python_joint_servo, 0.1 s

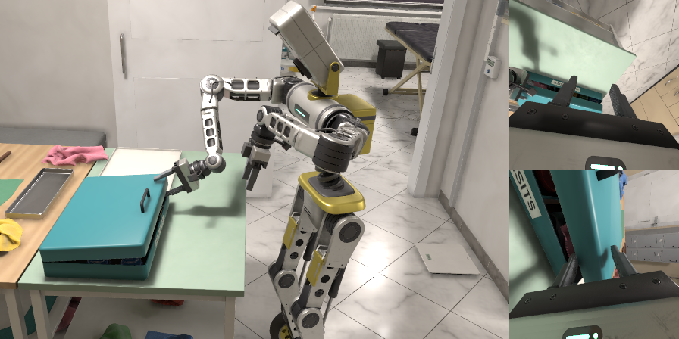R joints 93 19 -136 103 -164 78 43, 554 -147 111, 88 -20 -44, 43 -10 90, 60. L joints 110 54 -97 137 -90 84 -106, 342 162 263, 26 -4 -97, 16 99 0, 60. Torso joints 472. Base. Camera 784 1448 955, -30 -85 -43, -95 32 5
right.servo_j([1.620, 0.338, -2.366, 1.789, -2.860, 1.359, 0.754])
right.gripper.move(0.060)
left.servo_j([1.926, 0.946, -1.692, 2.395, -1.563, 1.463, -1.853])
left.gripper.move(0.060)
torso.move(0.472)
base.move(0.000, 0.000, 0.000)

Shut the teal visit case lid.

right.servo_j([1.628, 0.284, -2.437, 1.772, -2.860, 1.363, 0.837])
left.servo_j([1.927, 0.947, -1.692, 2.396, -1.561, 1.463, -1.853])
